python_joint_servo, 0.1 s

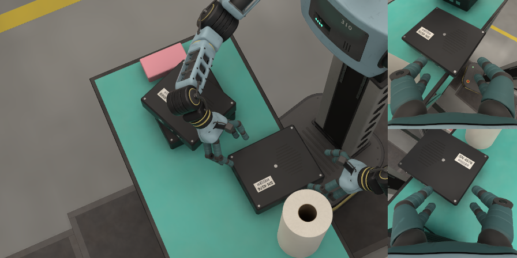R joints 53 9 -41 74 -104 97 -155, 491 35 97, -24 57 -79, 92 39 0, 70, tips 19 -43 131, 19 43 131, -19 44 131, -19 -43 131. L joints 27 112 -55 135 -38 30 -168, 347 244 95, 28 -66 -69, -92 -39 0, 90, tips 19 53 131, 19 -53 131, -19 -53 131, -19 53 131. Torso joints 881. Camera 871 527 1723, -19 -34 -92, -79 61 -7
right.servo_j([0.924, 0.150, -0.715, 1.288, -1.817, 1.695, -2.713])
right.gripper.move(0.070)
right.move_thumb(0.019, -0.043, 0.131)
right.move_index(0.019, 0.043, 0.131)
right.move_middle(-0.019, 0.044, 0.131)
right.move_ring(-0.019, -0.043, 0.131)
left.servo_j([0.476, 1.949, -0.959, 2.359, -0.667, 0.527, -2.938])
left.gripper.move(0.090)
left.move_thumb(0.019, 0.053, 0.131)
left.move_index(0.019, -0.053, 0.131)
left.move_middle(-0.019, -0.053, 0.131)
left.move_ring(-0.019, 0.053, 0.131)
torso.move(0.881)

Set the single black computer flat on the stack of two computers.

right.servo_j([0.901, 0.143, -0.731, 1.285, -1.832, 1.668, -2.720])
right.gripper.move(0.086)
right.move_thumb(0.019, -0.053, 0.131)
right.move_index(0.019, 0.053, 0.131)
right.move_middle(-0.019, 0.053, 0.131)
right.move_ring(-0.019, -0.053, 0.131)
left.servo_j([0.434, 1.887, -0.947, 2.342, -0.749, 0.494, -2.886])
